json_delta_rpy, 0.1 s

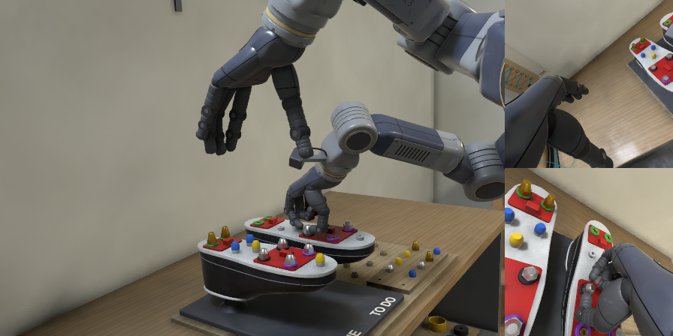R 550 -41 151, 0 -1 -100, 97 -25 0, 11, tips 18 28 106, 18 65 108, 6 44 74, -10 40 66, -22 39 60. L 393 268 380, 0 0 -100, -100 0 0, 96, tips 15 12 123, 21 -106 124, 4 -106 125, -13 -107 122, -28 -104 102. Base. Camera 2 747 482, 64 -74 -20, -77 -64 -6

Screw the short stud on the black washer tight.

{"right": {"position": {"x": 1.1, "y": -0.5, "z": -0.9}, "rotation": {"roll": 0.0, "pitch": 0.0, "yaw": 9.4}}, "left": {"position": {"x": 0.0, "y": -0.7, "z": 0.2}}, "base": {"forward": -0.3, "left": -0.2, "turn_left": 0.0}}
